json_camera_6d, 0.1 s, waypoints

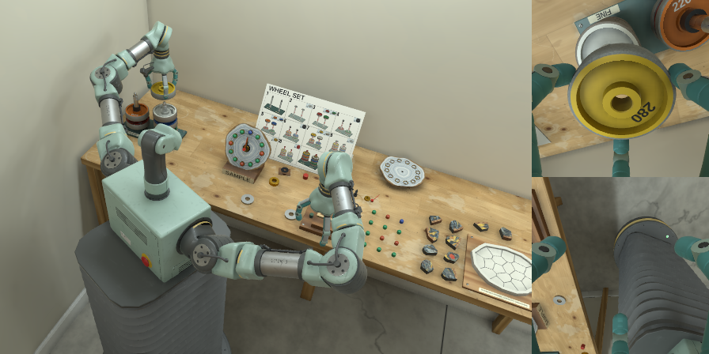R 157 141 1447, -10 71 70, -81 35 -47, 110, tips 0 -63 147, 54 31 147, -54 31 147. L -412 -358 1977, -10 71 70, -98 -20 7, 93, tips 0 56 147, 47 -25 146, -47 -26 147. Base. Camera 1409, 10 -71 -70
{"right": {"position": [0.157, 0.141, 1.447], "rotation": [0.575, 0.616, -0.538, -0.812, 0.349, -0.467], "gripper": 0.110, "thumb": [0.000, -0.063, 0.147], "index": [0.054, 0.031, 0.147], "middle": [-0.054, 0.031, 0.147]}, "left": {"position": [-0.412, -0.358, 1.977], "rotation": [-0.194, 0.672, -0.715, -0.976, -0.204, 0.073], "gripper": 0.093, "thumb": [0.000, 0.056, 0.147], "index": [0.047, -0.025, 0.146], "middle": [-0.047, -0.026, 0.147]}, "base": [0.000, 0.000, 0.000]}

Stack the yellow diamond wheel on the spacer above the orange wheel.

{"right": {"position": [0.157, 0.141, 1.447], "rotation": [0.575, 0.617, -0.538, -0.812, 0.349, -0.467], "gripper": 0.111, "thumb": [0.000, -0.064, 0.147], "index": [0.055, 0.032, 0.147], "middle": [-0.055, 0.032, 0.147]}, "left": {"position": [-0.470, -0.379, 1.990], "rotation": [-0.016, 0.697, -0.717, -0.994, -0.086, -0.060], "gripper": 0.078, "thumb": [0.000, 0.041, 0.146], "index": [0.023, -0.015, 0.142], "middle": [-0.023, -0.013, 0.143]}, "base": [0.000, 0.000, 0.000]}
